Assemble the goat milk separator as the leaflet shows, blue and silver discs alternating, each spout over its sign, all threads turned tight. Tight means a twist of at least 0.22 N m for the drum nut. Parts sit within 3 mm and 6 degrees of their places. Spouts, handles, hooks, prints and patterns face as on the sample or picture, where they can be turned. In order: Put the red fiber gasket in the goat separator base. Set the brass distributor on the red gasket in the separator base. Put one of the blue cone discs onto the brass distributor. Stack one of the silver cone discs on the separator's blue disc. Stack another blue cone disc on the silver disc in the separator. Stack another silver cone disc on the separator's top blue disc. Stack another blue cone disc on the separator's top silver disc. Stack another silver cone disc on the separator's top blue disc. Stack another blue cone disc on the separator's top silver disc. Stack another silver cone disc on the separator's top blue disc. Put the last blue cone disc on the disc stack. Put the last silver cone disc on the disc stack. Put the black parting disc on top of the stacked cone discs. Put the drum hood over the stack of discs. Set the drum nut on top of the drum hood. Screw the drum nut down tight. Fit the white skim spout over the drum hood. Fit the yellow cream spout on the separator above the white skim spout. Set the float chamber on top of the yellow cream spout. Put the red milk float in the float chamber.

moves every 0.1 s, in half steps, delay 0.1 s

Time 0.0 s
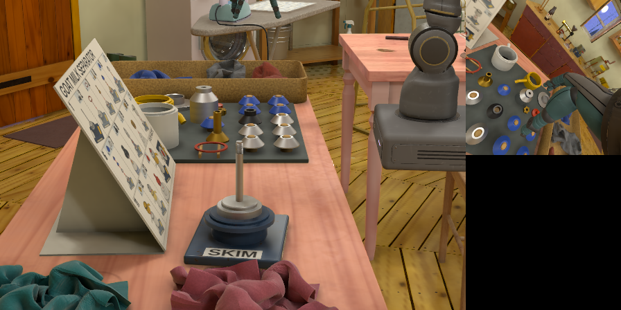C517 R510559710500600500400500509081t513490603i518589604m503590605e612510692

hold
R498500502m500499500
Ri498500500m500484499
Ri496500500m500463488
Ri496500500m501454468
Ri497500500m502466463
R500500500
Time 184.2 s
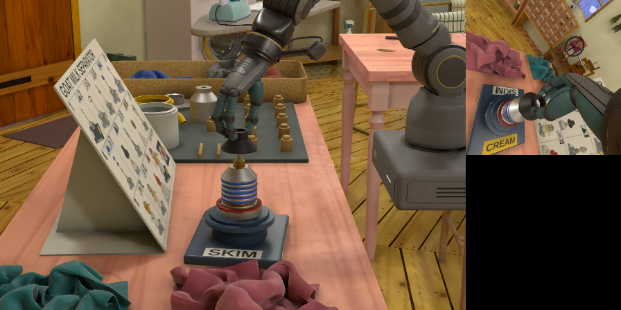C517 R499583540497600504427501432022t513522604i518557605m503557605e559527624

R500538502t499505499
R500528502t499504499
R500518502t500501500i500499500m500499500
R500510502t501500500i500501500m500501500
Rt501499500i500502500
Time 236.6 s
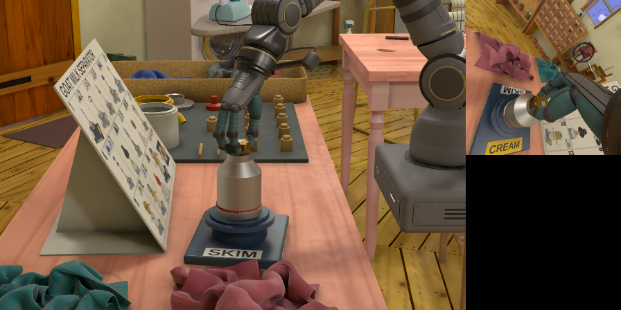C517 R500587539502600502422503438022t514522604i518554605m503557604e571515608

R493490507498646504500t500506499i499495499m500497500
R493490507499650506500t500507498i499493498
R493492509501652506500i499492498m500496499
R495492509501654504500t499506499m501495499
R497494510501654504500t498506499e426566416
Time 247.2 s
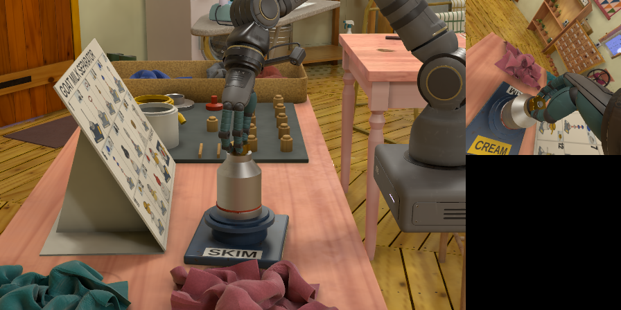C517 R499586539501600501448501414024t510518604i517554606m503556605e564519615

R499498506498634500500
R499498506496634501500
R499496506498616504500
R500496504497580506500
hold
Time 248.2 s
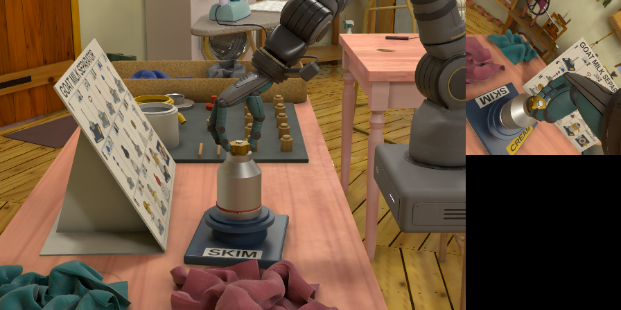C517 R498586540499600500401499486024t512518604i517554606m503556605e576514600

R502498502500578498500
R502498502500610498500e454530450
R502498502500624500500
R502498502500628502500
R502498502500624502500
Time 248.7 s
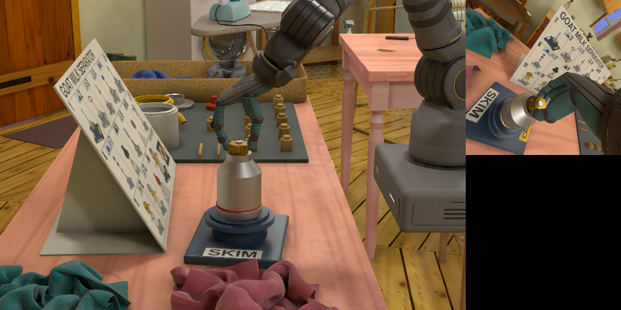C517 R498586540501600500412501548024t512518604i517554606m503556605e569520591

R504498502502592502500
hold
R502498500
hold
hold
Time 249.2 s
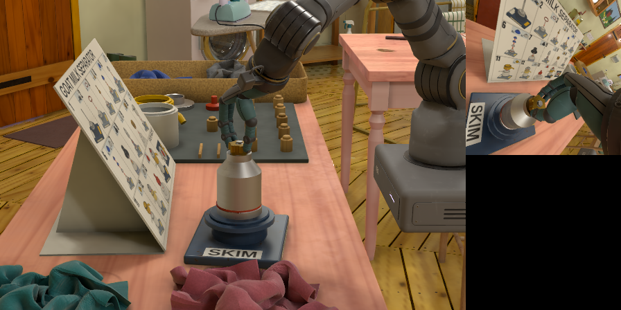C517 R499586540500600501438499578024t512518604i517554606m503556605e563526584

R500498500498502500500
hold
hold
R500498500498520500500
R502498500498540500500
R502498500500558500500
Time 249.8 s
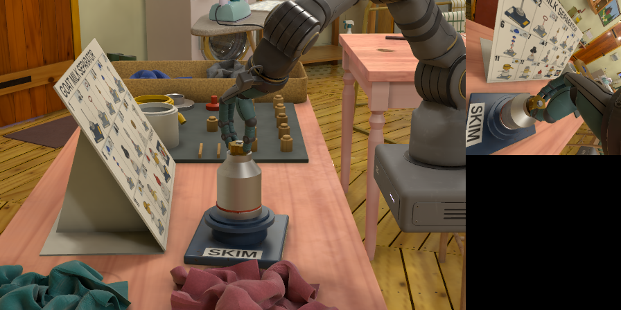C517 R499586541500600500442500581024t512518604i517554606m503556605e562527582

R502498500500562500500
R502498500500548500500
Rt505519495
hold
R500498500
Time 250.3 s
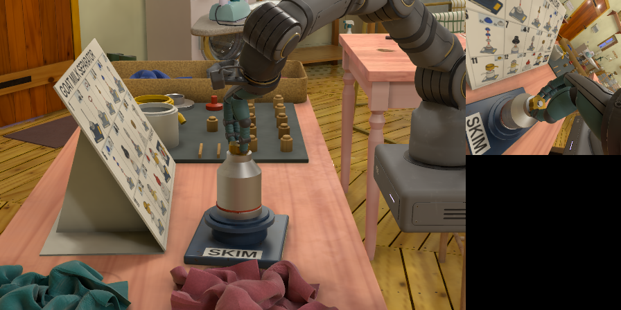C517 R499586541500600500470500595024t511518604i518554606m503556605e559534577

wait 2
Rt505514497i499488496m500494498
Rt502505499i500496499m500498499
Rt500499500i500501500m500501500
Rt500499500i500501500m500501500
Rt500498500i500501500m500502500
R500500502500492500500t501498500i500502500m500502500
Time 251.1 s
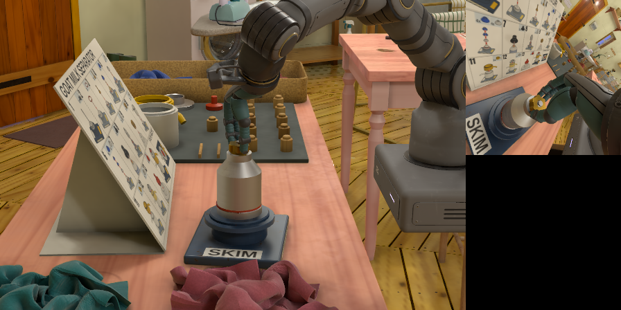C517 R499586540500600500471500596029t511516604i518557606m503558606e559534577

R500500502500454500500t501495500i500506500m500506500
R498498500500410500500i500511499m500507500
R498496500500374500500t501498500i500507499m501505499
R500498500500356500500t501501500e565416593
R502498498500350500500
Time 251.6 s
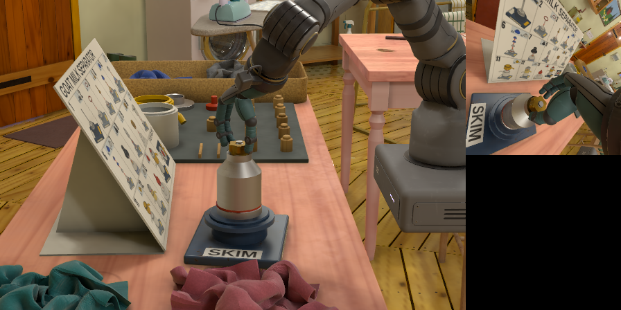C517 R498586540500600500431500572041t512512604i518566605m503565605e563526583

R504500499500350500500i500499500
R504498499500350502500
R504500499498354500500
R502498500498360502500
R500498500498366502500
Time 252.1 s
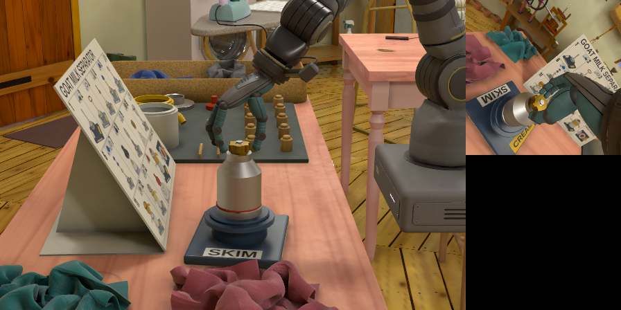C517 R500587539502600501402502480039t512514604i518565605m504566605e575515599

R498496502498368504500e445520582
R496494501496362501500
R496490501494356501500
R498486502492350499500
R498488504492348499500t500505500i500495500m500496500
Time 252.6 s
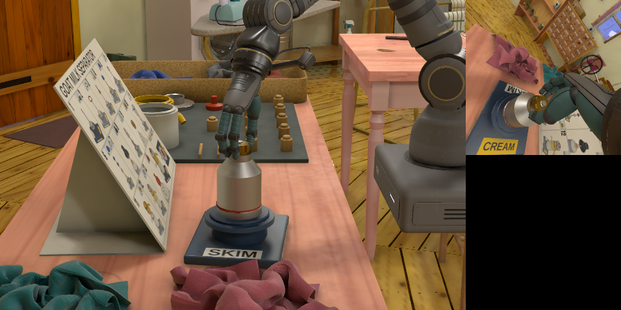C517 R500587539500600503468502405039t512514604i518565605m504566605e560523618

R497492506494348497500
R497500508496374498500t500499500i500495500m500496500
R497504506498416498500t498499500i500495500m500496500
Ri500495500m500496500
Ri500495500m500496500
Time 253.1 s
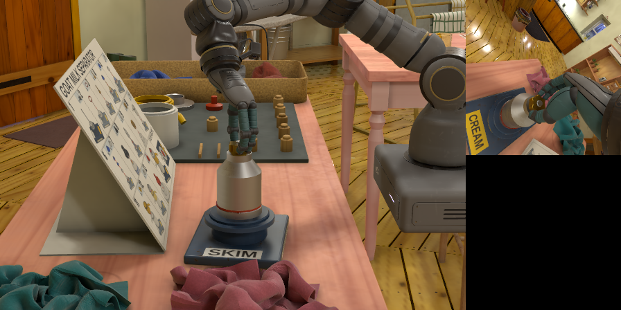C517 R500586539499600500542500409032t513514604i518558605m504559605e543541616

Ri500500499m500496500
R500500502500498498500i500501500m500496501
Rt500504500i500496500m499500500
Rt501510499i500492499m500499499
R500500502500520500500t501517497i500488497m500496498
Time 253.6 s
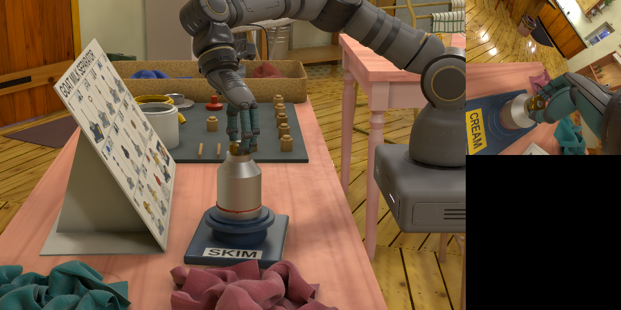C517 R500586539500600500544500410027t513517605i518556606m503557605e542542616

R500498502500554500500t501518496i499486496m500494498
R500498502500586500500m500495498
R500498502500604500500t503519495i499485495m500493498
R498498502498612500500t504517496i500487496
R498498502498616500500t506519495
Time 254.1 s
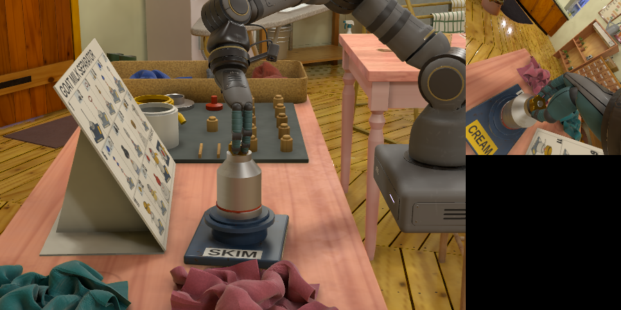C517 R500586539500600501502501400023t509519604i518553605m503556605e549533621

R500500502498616500500t509519495i499488496
R500500502500618500500t511518495
R500498502498598500500t514518495i498487495m500497499
R498496502498566502500
Rt512518496i497486495m501494498
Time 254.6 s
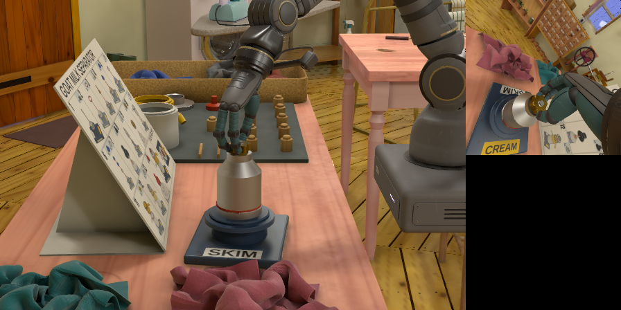C517 R499587539501600500435501424019t502521603i520552605m503554604e568517612

hold
hold
hold
Rt513519496i498486495m500493498
Rt510515498i499490497m500494499
Rt510503503i500508501m500504501
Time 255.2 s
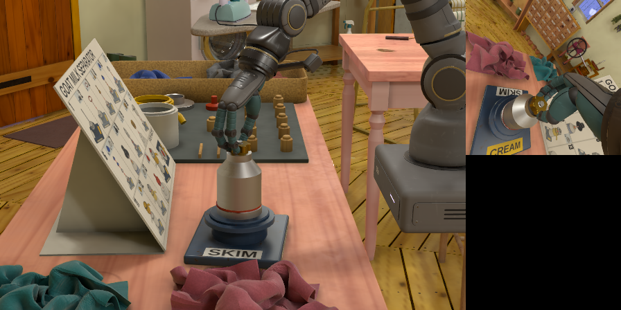C517 R499587539500600499429500430018t500521602i519552605m504553604e572515609

Rt511477503i502533498m500527500
Rt512455492i500551489m500544494
Rt507456487i499546484m500546487
Rt502471486i497526487
Rt502486490i498511492m500513493
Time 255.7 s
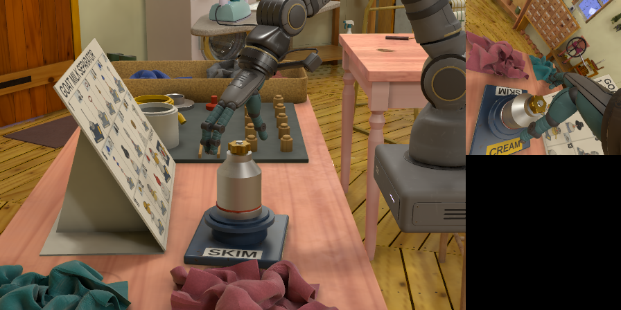C517 R499586539500600500428500431081t512475595i519606593m504603596e572515609

Rm500508495
Rm500505497
R497492510500502500500t500499498
R489478525500508500500
R477470556500514500500
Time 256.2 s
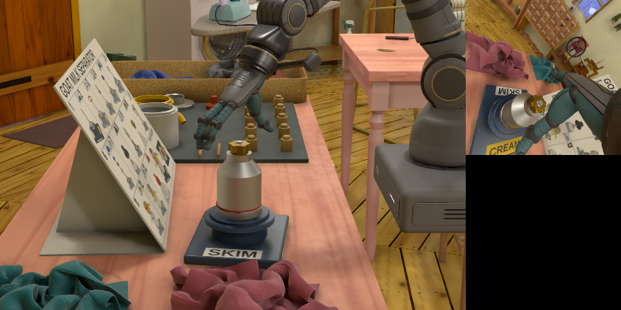C517 R499586540500600500428500431081t513469589i518610590m503611591e572515609

R461472590500524500500
R449482619500530498500
R441492634500536498500
R438498641500536498500
R440500644500538500500
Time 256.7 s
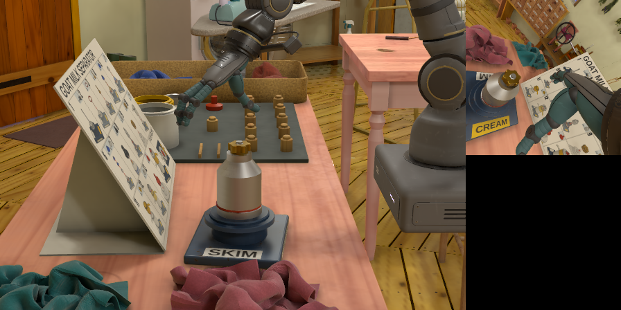C517 R491582558500600500417500445081t513469589i518610590m503611591e576514612

R440502646502538500500
R442502646502538500500
R444504646502538498500
R445504646500538498500
R445502646500538498500
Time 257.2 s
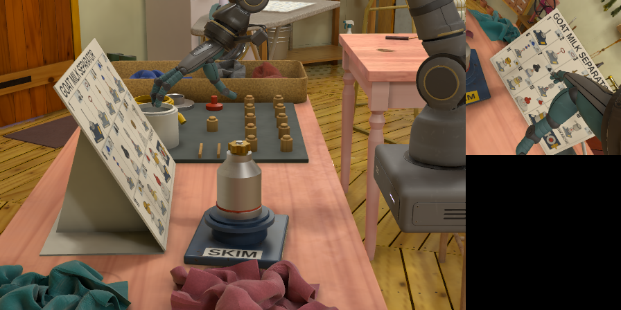C517 R478582589501600500405501470081t513469589i518610590m503611591e575514617

R447504649500538500500e473516537
R447504649500538500500
R449504649502538500500
R451504649502538498500
R453504647502536498500
